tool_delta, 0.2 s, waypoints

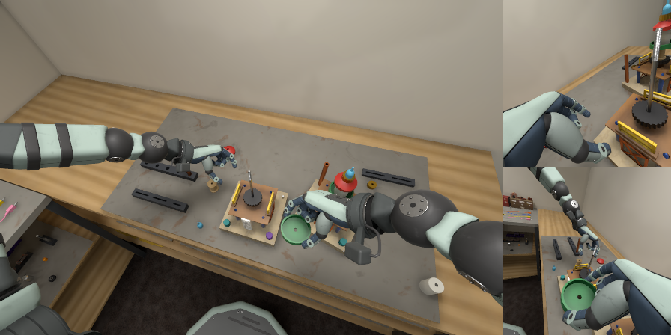R 55 433 148, -49 84 -24, -44 0 90, 33, tips 13 8 105, 13 72 106, 5 37 54, -8 35 48. L -105 533 341, 44 84 -31, -60 2 -80, 32, tips 13 -9 104, 13 -69 105, 5 -37 62, -8 -34 56. Base. Camera 675, -6 83 55, 100 7 0

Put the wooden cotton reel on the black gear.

R500500500500500500485t501507500i500493500m500500500r500500500 L486505499510500484501t500500500i500500500m500500500r500500500
